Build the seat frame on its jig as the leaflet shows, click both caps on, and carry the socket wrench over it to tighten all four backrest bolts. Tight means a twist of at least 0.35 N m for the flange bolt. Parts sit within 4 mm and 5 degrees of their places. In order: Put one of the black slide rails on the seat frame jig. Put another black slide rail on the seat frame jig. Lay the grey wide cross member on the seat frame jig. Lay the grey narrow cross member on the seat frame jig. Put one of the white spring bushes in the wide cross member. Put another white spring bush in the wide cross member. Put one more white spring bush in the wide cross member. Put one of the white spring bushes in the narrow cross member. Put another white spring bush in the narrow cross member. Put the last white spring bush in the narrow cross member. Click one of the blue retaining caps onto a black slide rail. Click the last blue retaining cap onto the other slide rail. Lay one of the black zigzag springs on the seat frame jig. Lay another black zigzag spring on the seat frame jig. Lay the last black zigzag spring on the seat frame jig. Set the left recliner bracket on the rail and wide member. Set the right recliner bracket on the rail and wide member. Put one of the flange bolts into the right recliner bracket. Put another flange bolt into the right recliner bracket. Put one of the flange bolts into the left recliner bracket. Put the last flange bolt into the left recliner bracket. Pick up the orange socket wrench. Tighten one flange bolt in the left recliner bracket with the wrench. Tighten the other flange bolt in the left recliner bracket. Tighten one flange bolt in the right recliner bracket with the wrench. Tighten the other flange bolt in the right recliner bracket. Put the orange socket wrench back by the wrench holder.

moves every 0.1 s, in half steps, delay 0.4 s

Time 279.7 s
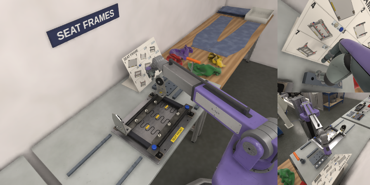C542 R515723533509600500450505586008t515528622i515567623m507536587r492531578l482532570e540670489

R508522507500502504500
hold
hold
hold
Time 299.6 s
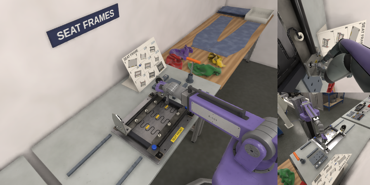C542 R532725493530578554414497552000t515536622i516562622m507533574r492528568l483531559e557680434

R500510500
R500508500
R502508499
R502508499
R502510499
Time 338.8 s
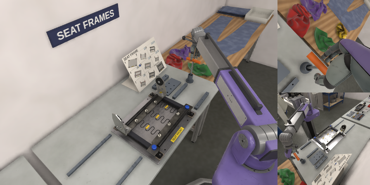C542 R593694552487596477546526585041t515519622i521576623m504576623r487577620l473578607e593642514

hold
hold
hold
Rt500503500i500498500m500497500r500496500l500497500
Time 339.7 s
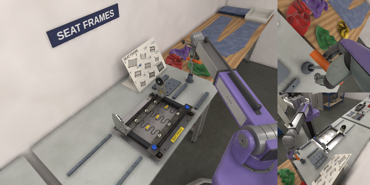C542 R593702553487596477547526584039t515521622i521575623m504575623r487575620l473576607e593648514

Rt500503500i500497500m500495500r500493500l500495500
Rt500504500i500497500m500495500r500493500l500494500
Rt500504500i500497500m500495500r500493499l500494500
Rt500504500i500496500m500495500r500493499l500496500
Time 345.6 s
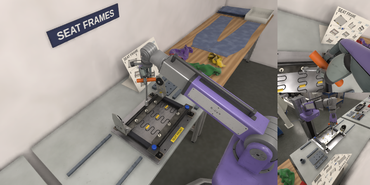C542 R498672456509596475472527592009t515534622i521559622m504557623r487555620l472556607e523623429

R433512448498482501500r501494497
R453506460499488503500
R475502479501494502500
hold
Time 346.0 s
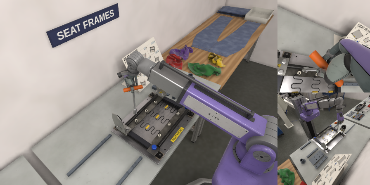C542 R479676443514596477455527585009t515534622i521559622m504557623r487555620l472556607e509626420

R503496501
hold
hold
hold
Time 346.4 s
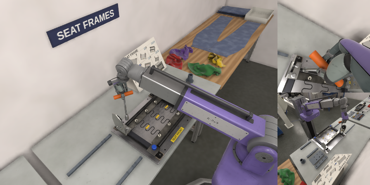C542 R468679434516596478447527580008t515534622i521559622m504557623r487554619l472556607e500628414

hold
R506496503t503533483m501485492
hold
R505496504
hold
R503496501
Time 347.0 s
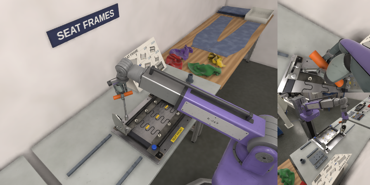C542 R468679435515596478447527580008t515534622i521559622m504557623r487554619l472556607e500628414

hold
R500496496
R490498485503500501500
R479498475505502502500
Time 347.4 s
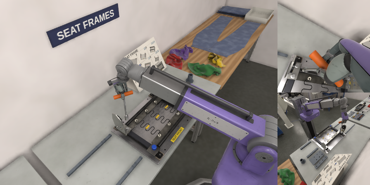C542 R468679435515596478447527580008t516534622i521559622m505557623r487554619l472556607e500628415

R473498467507502501500
R473500467507500501500
R477506471505500502500
R487508480
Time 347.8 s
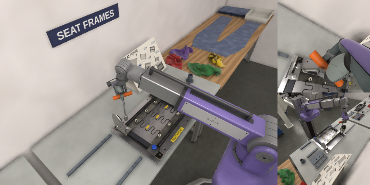C542 R466679433515597479447526581008t516534622i521559622m505557623r487554619l472556607e499629413

R495504491
R501498497
hold
hold
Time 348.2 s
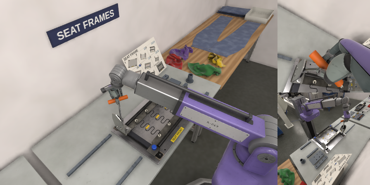C542 R461680427514598483447522582008t516534622i521559622m505557623r487554619l472556607e494630406

hold
R503502501
R503506501502500499500
R503508501
R504508500
R504508500
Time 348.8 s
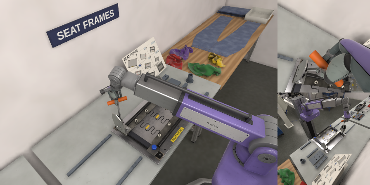C542 R460681426514598483447522582008t516534622i521559622m505557623r487554619l472556607e494631405

R503508501
R503508501
R503494501
hold
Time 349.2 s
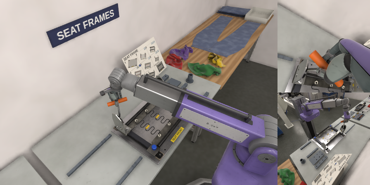C542 R460683426515598484447522582008t516534622i521559622m505557623r487554619l472556607e493633404

R503494501
hold
Rt504532483i499485495
hold
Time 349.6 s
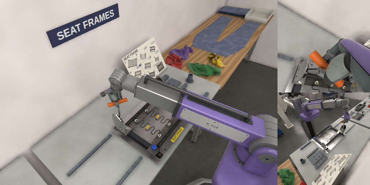C542 R460684426515598484447521582008t516534622i521558622m505556622r488553619l472556607e493634404

R503494501500498500500
R503494501500492500500
R504494500500486500500
R504496500498482501500
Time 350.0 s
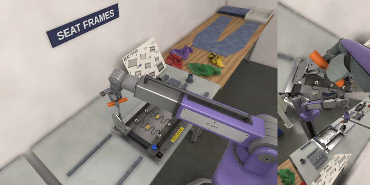C542 R460684426515598484447521582007t516535621i521558622m505555622r488553619l472556607e494633404

R504496498498486501500
R504496500500492500500t503531484i498483494
hold
hold
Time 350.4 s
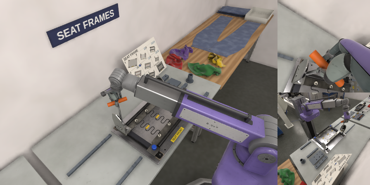C542 R460684426516598485443521579007t517535621i522559622m505555622r488553619l472556607e494633405

hold
hold
R503500501
R503504501
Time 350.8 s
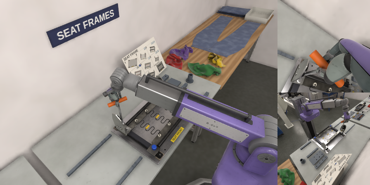C542 R460684426517598486438522575006t517535621i521559622m505554622r488553619l472556607e495633405

R503508501
R504508500
hold
hold
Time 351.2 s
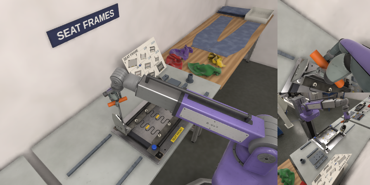C542 R460684426517598486438522575005t517535621i519558622m505554621r488552618l472556607e495633405

R502496499
hold
Rt501530485r501498499
hold
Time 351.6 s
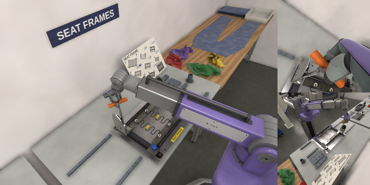C542 R460686426517598486438521575004t517536621i519558622m505553621r488551618l472556607e495635405

Rt501528486i501486495m500490494
R503484501t500523490i501490497m500492496r500499500
R503472501t499519492i501492498r499500500
R503470501505502504500t499517493i500494498m499493496r500499500
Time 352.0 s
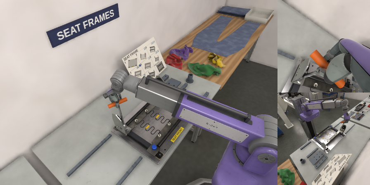C542 R460686426517598486438521575004t517536621i519558622m505553621r488551618l472556607e495635405

R504478503509506509500t499515494m499493496
R505488502512506509500t499514495i499493498m499494497
R504494503514508508500t499513496i499494499m499495498
R503496501514508508500t499513496i499495499m500496498
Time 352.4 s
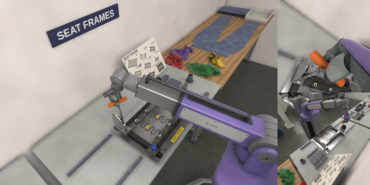C542 R460684426517598486438521575005t516536621i521558622m506553621r488553619l472556607e495633405

R503496501514508508500t500513496i500496499
R503496501514506508500m500496498
R503496501513506507500t500512496
R503496501509504504500
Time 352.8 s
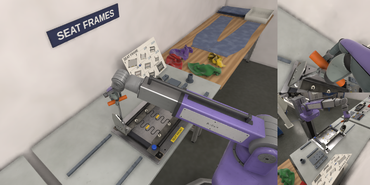C542 R460682427511599492439513578006t515535621i521558622m504553621r488553619l472556607e497633401

hold
Rt501512496m501497499
hold
hold
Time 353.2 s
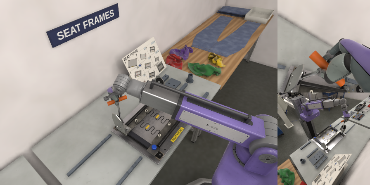C542 R460682427505600502444501583006t515535622i521558622m504554621r488553619l472556607e499635397

R504500503500504500500
R503504505500508500500
R502508508500510500500
R501506506501508502500
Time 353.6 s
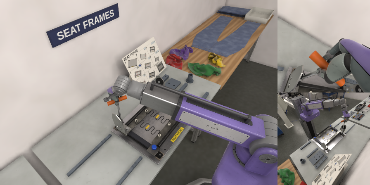C542 R460682427504600504444499583006t515535622i521558622m504554621r488553619l472556607e500636396

R502502504
R503498501502502499500
hold
R504496500
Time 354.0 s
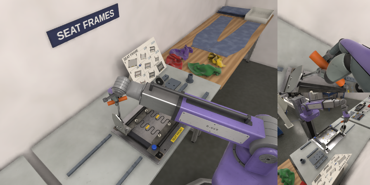C542 R460683428504600504447499585006t515535622i521558622m504554621r488553619l472556607e499637396

hold
hold
Rt501512496r500498499
R504496500
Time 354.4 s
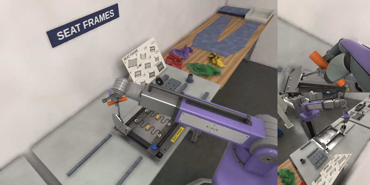C542 R459684429505600505450498586006t515535622i521558622m504554621r488553619l472556607e498638396

R508496498
R506500499
R504504500
R503506501
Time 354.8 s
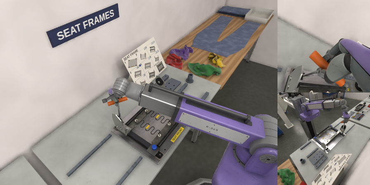C542 R459684428505600505450498586006t515535622i521558622m504554621r488553619l472556607e498638396

R505506502
R504508500
R504508500
hold
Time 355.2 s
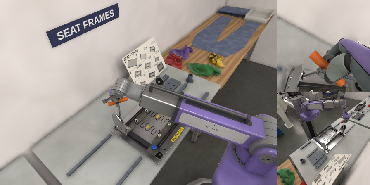C542 R460685428504600505450498586006t516535622i521559622m504554621r488553619l472556607e498639395

hold
R503494501t501513495i500494498m500495498l500498500
hold
hold
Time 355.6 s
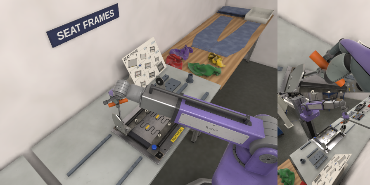C542 R460687428504600505450498586006t516535622i521558622m504554621r488553619l472556607e499641395

hold
hold
hold
R503496501t500506498i500498499m500498499r500499500
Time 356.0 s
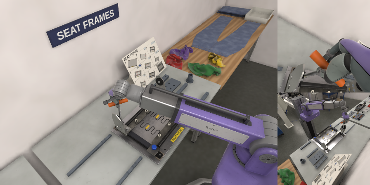C542 R460687428505600505450498586005t516536621i521558622m504553621r488553619l472555607e499640395

Rt500499500i500499500m500499500r500501500
Ri500501500m500501500l500501500
Rm500501500
Rt500500499i500501500m500502500r500501500l500502500
Ri500501500r500502500l500502500
Rt500496499i500506500m500505500r500505500l500505501
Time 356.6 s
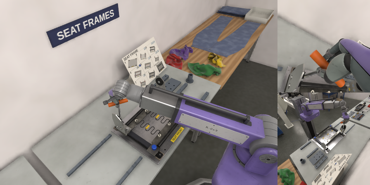C542 R460687428505600505450498586006t516535622i522558621m504554622r488553619l472555607e499641395

Rt499491500i500514501m500513501r500509500l500511501
Rt499488501i500516501m500515501r500513500l500514500
Rt499492501i500511501m500512501r500511500
Ri499504500r500510501l501509499
Ri499499500
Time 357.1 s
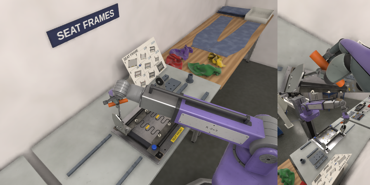C542 R460687428505600505450498586011t516532621i522561622m504556622r488556619l472557608e499640395

Rt500501500m500501500
Rt500501500i500497500
Ri500498500
hold
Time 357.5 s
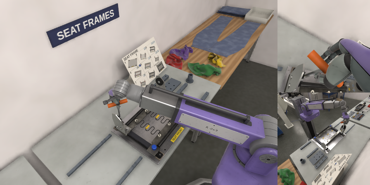C542 R460687428505600505450498586036t515522622i522575623m504571623r488568619l472570608e499640395

hold
R500494500481510494500
R496490500464520488500
R492486502456524486500
R494486501454526487500
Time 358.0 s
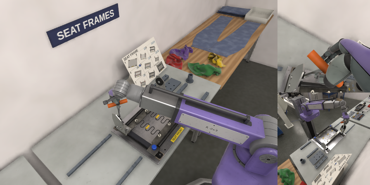C542 R460687428505600505450498586035t515523622i521572623m504572623r488572620l473574608e499640395

R496486500453526489500
R496490502457532492500
R500492509470560496500
R504494516488590500500
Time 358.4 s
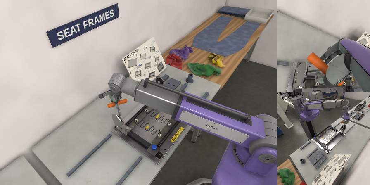C542 R459686427509599488458514590034t515523622i521572623m504572623r488572620l473575608e492635403

R510496518498608501500
R514498517500612500500
R516498516500612500500l499500500
R518498513500612500500
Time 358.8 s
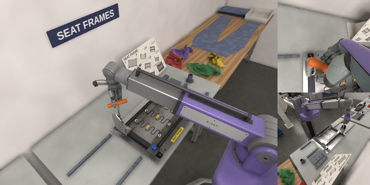C542 R458684427506589455486545588034t515523622i521572623m504572623r488572620l473575608e485631415

R521498509500614500500
R522498506499612498500
R522498502499612498500
R520494498500602500500
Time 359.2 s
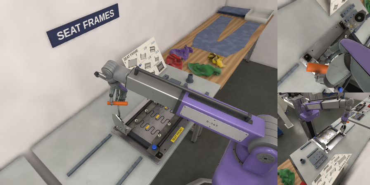C542 R459683430472589463551546572035t515522622i521572623m504572623r488572620l473575608e484631416

R513478499
R504462503500502500500
R493454504499452498500
R488456502499420498500
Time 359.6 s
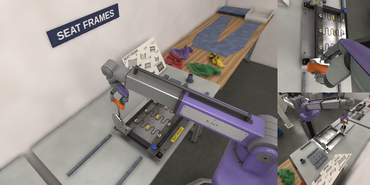C542 R462683433454589494588546514035t515522622i521572623m504572623r488572620l472575608e483631417

R486468499500396500500
R484482495499382503500
R484494491500378500500
R484498488500376500500
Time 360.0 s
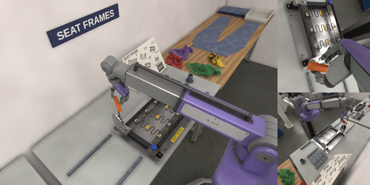C542 R462678433454589502589546498035t515523622i521572623m504572623r488573620l472575608e483625418

R489500483501376502500
R492498481499378503500
R497498479501376502500
R502498478501376502500
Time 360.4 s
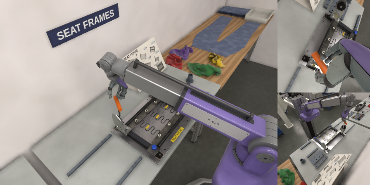C542 R459673431465589470567546558035t515523622i521572623m504572623r488573620l472575608e483622417

R506498478501376502500
R510498481498376501500
R515498482498378501500
R519500485498380501500
